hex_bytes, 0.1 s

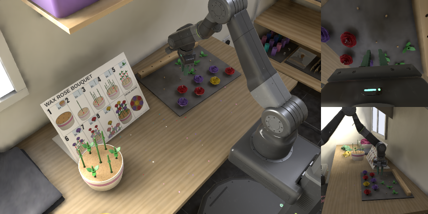R 118 1095 1183, 0 100 -1, -28 1 96, 22. Base. Camera 1988, 0 76 65, 100 0 0

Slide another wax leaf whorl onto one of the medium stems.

7728958347FE800820CC8800800800
